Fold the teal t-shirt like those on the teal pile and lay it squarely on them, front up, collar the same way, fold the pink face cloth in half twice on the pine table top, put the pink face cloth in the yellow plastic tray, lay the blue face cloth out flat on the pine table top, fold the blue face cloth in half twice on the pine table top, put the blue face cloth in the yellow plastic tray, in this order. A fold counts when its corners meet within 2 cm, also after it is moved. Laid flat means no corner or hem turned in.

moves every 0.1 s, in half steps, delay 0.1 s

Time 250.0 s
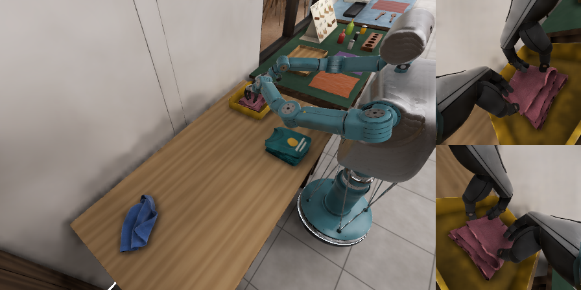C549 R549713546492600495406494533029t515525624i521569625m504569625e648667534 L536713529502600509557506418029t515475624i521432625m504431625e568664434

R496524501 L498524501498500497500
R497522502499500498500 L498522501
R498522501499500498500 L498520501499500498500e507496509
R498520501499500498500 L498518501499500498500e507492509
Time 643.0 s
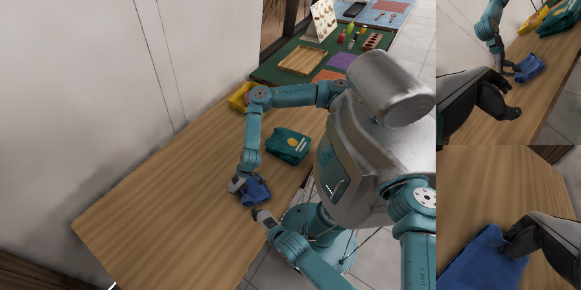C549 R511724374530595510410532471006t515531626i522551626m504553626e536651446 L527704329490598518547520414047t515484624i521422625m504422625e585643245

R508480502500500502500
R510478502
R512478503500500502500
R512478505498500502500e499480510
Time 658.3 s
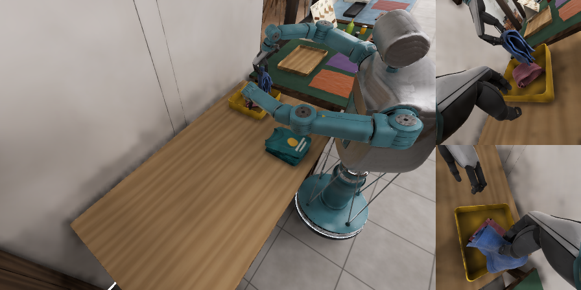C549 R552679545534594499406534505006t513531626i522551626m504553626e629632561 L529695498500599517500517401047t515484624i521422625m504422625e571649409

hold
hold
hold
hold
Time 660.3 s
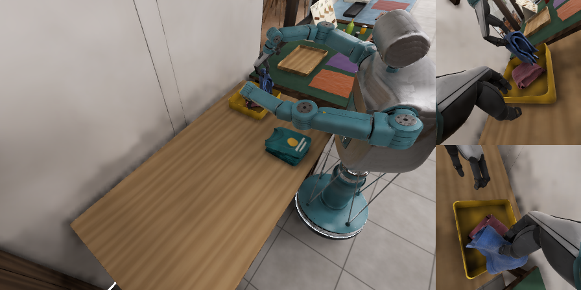C549 R555684547533594499406533505006t513531626i522551626m504553626e632635563 L529696499500599517499517401047t515484624i521422625m504422625e574649416

R500518500499500504500
R498518500
R496518501501500506500
R492516500500500508500
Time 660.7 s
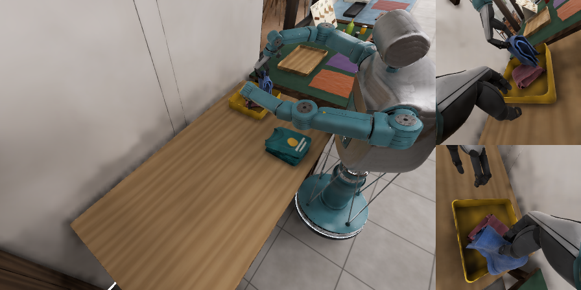C549 R555688547530595499405530504006t513531626i522551626m504553626e633637564 L529696499500599517499517401047t515484624i521422625m504422625e574649416

R487512499500500508500
R482510500500500508500
R478508501500500510500
R478508501500500508500
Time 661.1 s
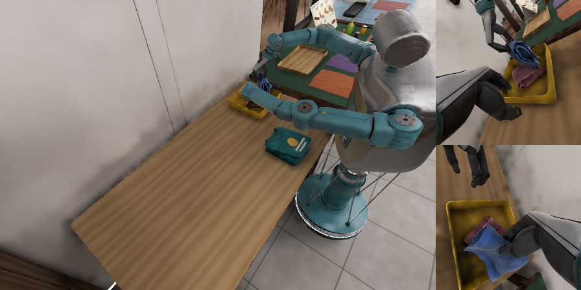C549 R551690547524597499403524505006t513531625i522551626m504553627e634638564 L529696499500599517499517401047t515484624i521422625m504422625e574649416

R482508500501500506500
R482508500501500506500
R482508502501500506500
R482510502499500506500
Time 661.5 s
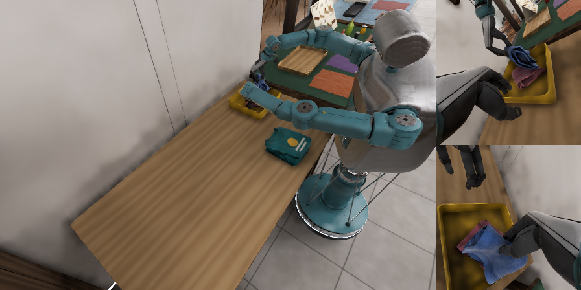C549 R547692547520598499402520505006t513532625i522551626m504553627e632640564 L529696499500599517499517401047t515484624i521422625m504422625e574649416

R484512500e493498496
R484514500501500504500
R482514500501500504500
R484518500
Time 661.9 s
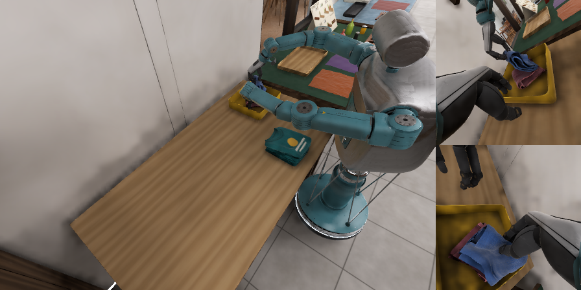C549 R543695547517599500402517505006t513532625i522551626m504554627e630640562 L529696499500599517499517401047t515484624i521422625m504422625e574650416

R484520502
R490514500500500502500
hold
hold
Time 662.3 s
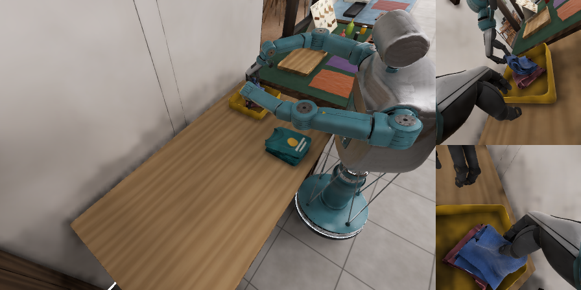C549 R540698547516599500401516505006t513532625i522551626m504554627e628642561 L529696499500599517499517401047t515484624i521422625m504422625e574649416

hold
R494506499
R487514499
R485518499
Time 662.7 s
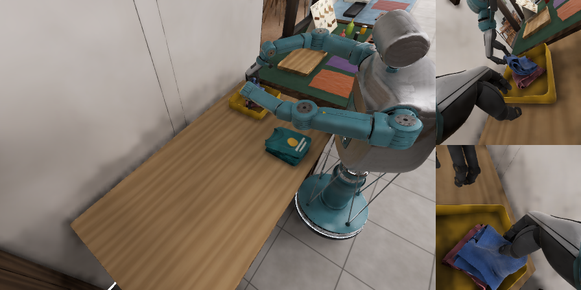C549 R540699547516599500401516505006t513532625i522551626m504554627e627642561 L529696499500599517499517401047t515484624i521422625m504422625e574649416

R485518499
R485518499
R485518498
R485518499
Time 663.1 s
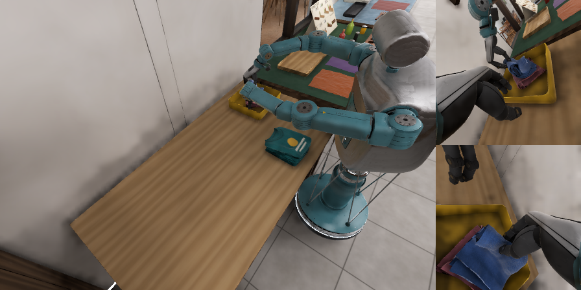C549 R536703547516599500401516505006t513532625i522551626m504554627e624644559 L529696499500599517499517401047t515484624i521422625m504422625e574649416

R485520499500498502500
R487520499
R487518499
R487518499499500502500
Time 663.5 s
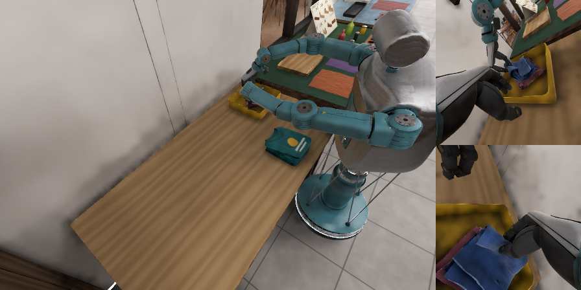C549 R533707547515599500401515504006t513532625i522551626m504554627e622646556 L529696499500599517499517401047t515484624i521422625m504422625e574649416

R487520499
R487518499501498504500
R489516498
R490518500
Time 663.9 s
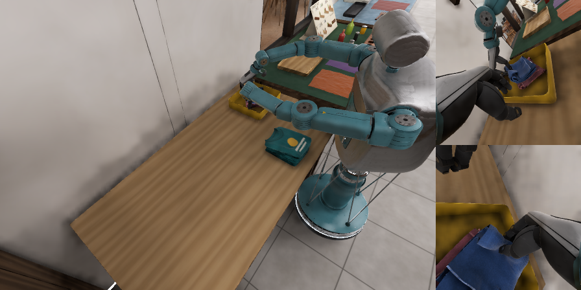C549 R531711547513599500401513503006t514532625i522551626m504554627e619649554 L529696499500599517499517401047t515484624i521422625m504422625e574649416

R490518500
R489516498500500502500
R492514500
R496510501
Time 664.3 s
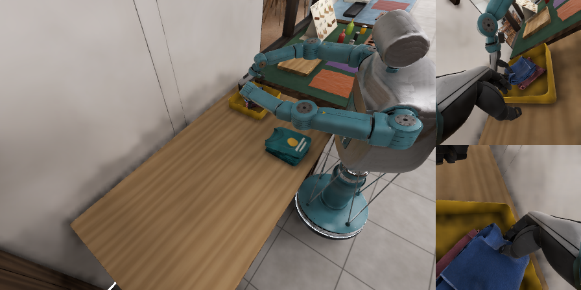C549 R529715547513599500401513503006t514532625i522551626m504554627e617651552 L529696499500599517499517401047t515484624i521422625m504422625e574649416

hold
hold
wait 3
R500500500499498502500t503516495i498490496m501495496
Rt502505498i499503500m500505498
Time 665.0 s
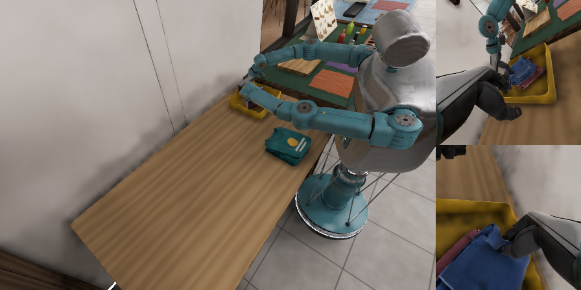C549 R528715547513599500401513503006t514532625i522551626m504554627e617651552 L529696499500599517499517401047t515484624i521422625m504422625e574649416

R502502500500498502500t502492499i499516500m500517500
R502502500501498504500t502488499i499516499m500513499
R500500500499498504500t501486500i499519499m501514499
R498500500499496506500t500491500i500511499
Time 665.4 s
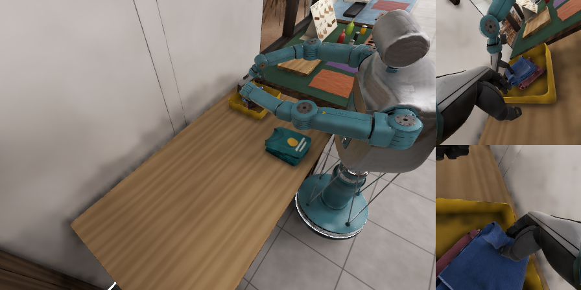C549 R528716546510599500401510501023t515527624i521564626m504567626e618652552 L529696499500599517499517401047t515484624i521422625m504422625e574649416

R496500501499494506500t500497500i500505500m500504500
R498500499499494506500
R496500499499494506500t500501500
R496500499499494506500
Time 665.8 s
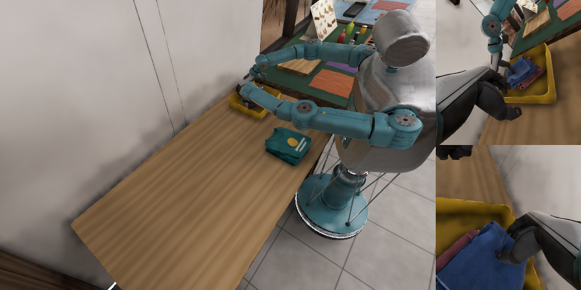C549 R528715547506600500400506498040t515519624i521574625m504574625e619652554 L529696499500599517499517401047t515484624i521422625m504422625e574649416

R496500499499496506500
R498500499499494506500
R498500499499494506500
R496500499499496506500
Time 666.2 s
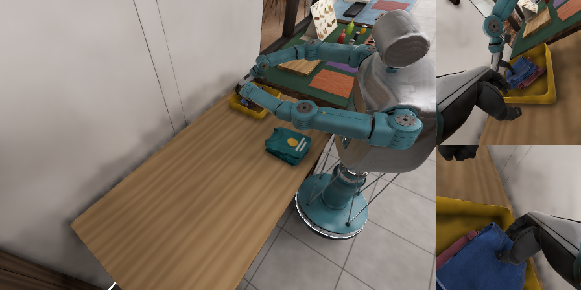C549 R527716546501600500400501493039t515520624i521574626m504574625e620653554 L529696499500599517499517401047t515484624i521422625m504422625e574649416

R498500499501498504500
hold
R500500500
hold
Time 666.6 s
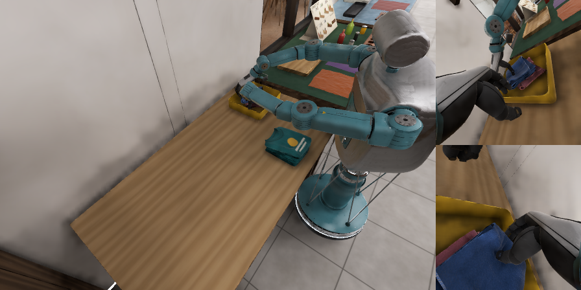C549 R526715546498600500400498491039t515520624i521574626m504574625e621654555 L529696499500599517499517401047t515484624i521422625m504422625e574649416

hold
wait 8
R498500499500496500500t500496500i500504500m500505500
R495498497500492498500t500495500i500505500m500506500
R495498497500492498500
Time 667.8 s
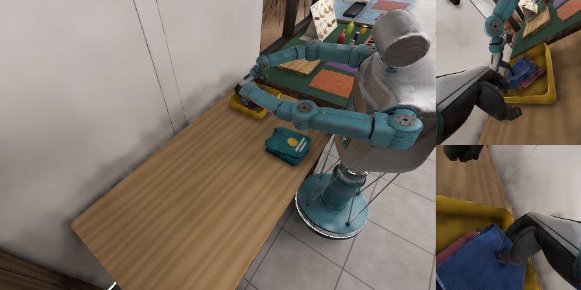C549 R526715546499600500401499489043t515518624i521576626m504576626e621654554 L529696499500599517499517401047t515484624i521422625m504422625e574649416

R496496499500494498500
R498496499500494498500
R498492499
R500490498500498500500
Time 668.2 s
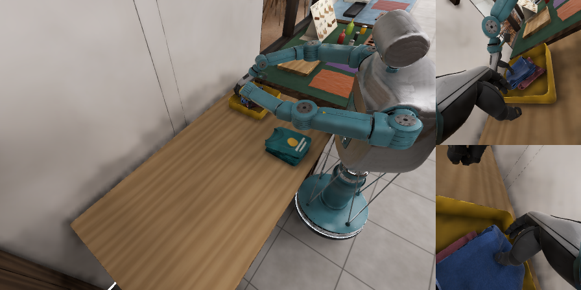C549 R525715545500600500401500484049t515515624i521579626m504580626e619654553 L529696499500599517499517401047t515484624i521422625m504422625e574649416

R500486500500498502500
R500480500500498502500e503486505
R502476500500498502500e506484507
R502476500499498504500e509486510
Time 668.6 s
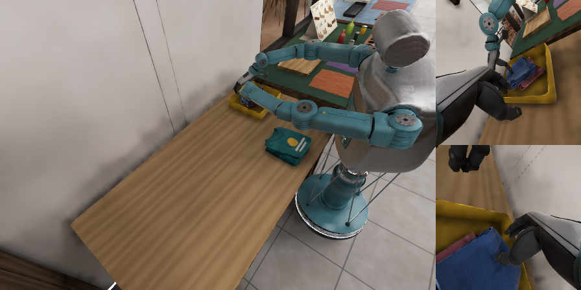C549 R525711545499600500401499483049t515515624i521579626m504580626e620653554 L529696499500599517499517401047t515484624i521422625m504422625e574649416

R502480500499498504500
R501488498
hold
R500498500
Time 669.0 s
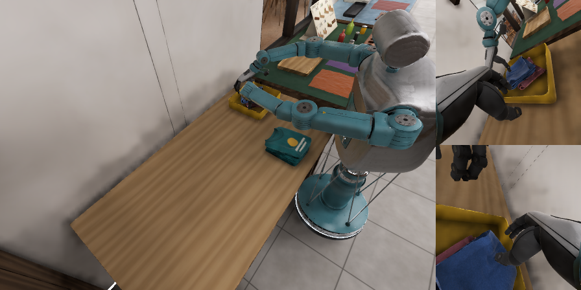C549 R525707545497600500402497482049t515515624i521579626m504580626e621650555 L529696499500599517499517401047t515484624i521422625m504422625e574649416

hold
R502498501500500502500t500504500i500497500m500497500
R511492502499500506500t500510500i500491500m500491500
R524484504497500511500t500505500i500494500m500494500
R537478509496500517500t500505499m500499499
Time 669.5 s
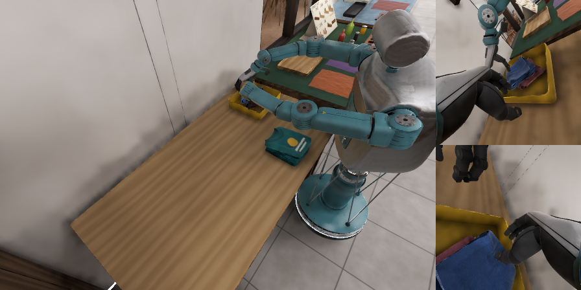C549 R527706545494600499402494482038t515521624i521573626m504574626e623650557 L529696499500599517499517401047t515484624i521422625m504422625e574649416

R548478513497500519500t500501500i500497500m500498500
R552484512497500519500t500503500i500495500m500495500
R552490512495500520500m500495501
R546496509496500517500t500503500m500495500
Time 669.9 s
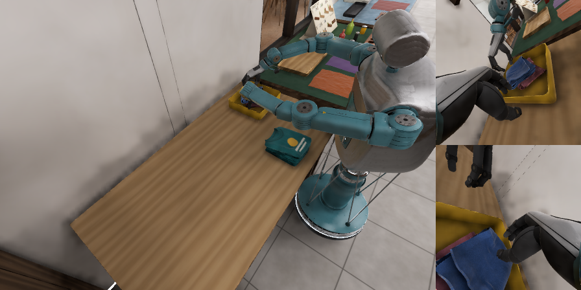C549 R536702548479598497404479483031t515524624i521569626m504570625e637650566 L529696499500599517499517401047t515484624i521422625m504422625e574649416

R541500508498500515500t500503499i500497499m500499499
R539502507497500513500t501508499i500494499m500497499
R539504507497500511500t500499500i500499500m500499500
R536504506497500511500t500502500i500498500m500498500
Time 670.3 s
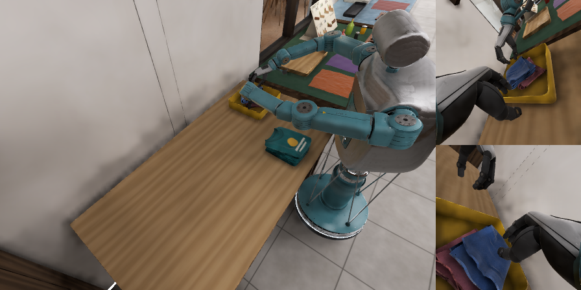C549 R545702549468595495407468483021t516529623i521564625m504567625e650650570 L529696499500599517499517401047t515484624i521422625m504422625e574649416

R534506506497500511500t499498501i500503500m500500501
R534508506498500511500
R532510506498500509500m500501500
R532514505498498509500
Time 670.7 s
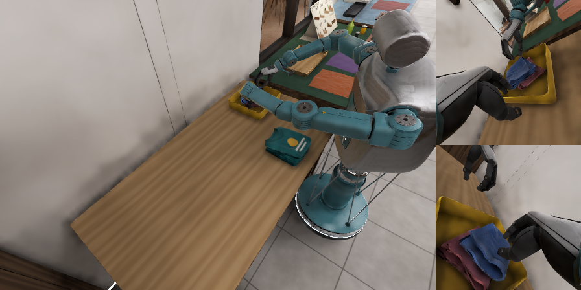C549 R552703551461592493410460484024t515527624i521566625m504567626e660650572 L529696499500599517499517401047t515484624i521422625m504422625e574649416

R530516505499498506500
R519512502499500504500
hold
hold
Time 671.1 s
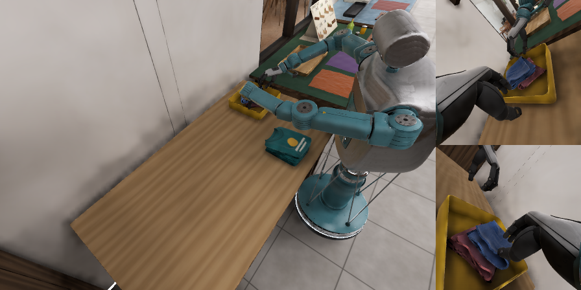C549 R557705551457590492412456484025t515527624i521566625m504567625e666650572 L529696499500599517499517401047t515484624i521422625m504422625e574649416

hold
R501508504500498502500t500499500i500501500m500501500
R502518508499496504500
R500522508497496505500
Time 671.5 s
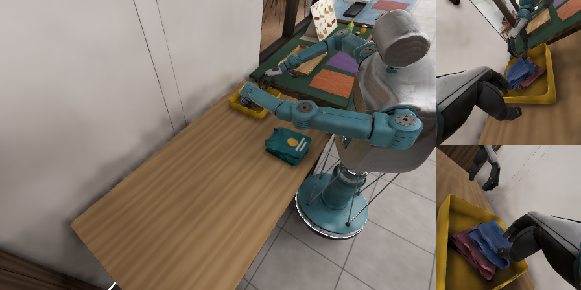C549 R557706552456589492412455483025t515527624i521567625m504567625e666650572 L529696499500599517499517401047t515484624i521422625m504422625e574649416

R500520508499496506500
R500516508499496506500
R499514506499496504500
R498512507
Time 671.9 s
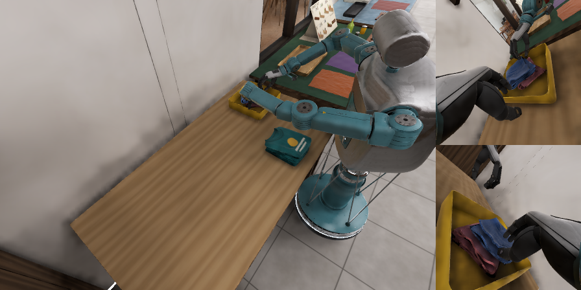C549 R557710553452587490415451481026t515526624i521567625m504568625e664650572 L529696499500599517499517401047t515484624i521422625m504422625e574649416

R497510505500498502500
R495508503499498502500
R492508502499498502500
R490506502
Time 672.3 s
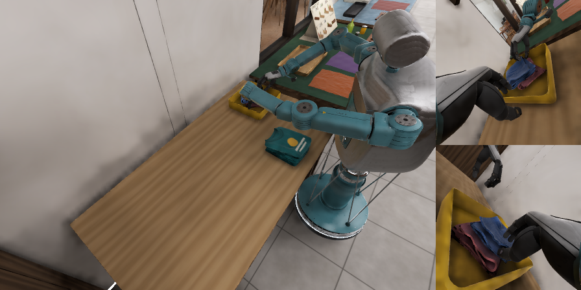C549 R556712554451586488416450480026t515526624i521567625m504568625e661648572 L529696499500599517499517401047t515484624i521422625m504422625e574649416

R490506502500498500500
R488504501500498502500
R485504498
R487504497
